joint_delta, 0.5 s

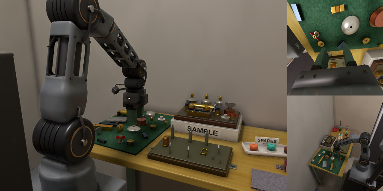R joints 0 5 123 -1 52 88, 413 -2 955, 0 -1 -100, 100 4 0, 42. Torso joints 450. Base. Camera -324 -426 1261, 86 45 -25, 46 -89 -1

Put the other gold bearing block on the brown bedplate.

R371573459505469619500 B500500500
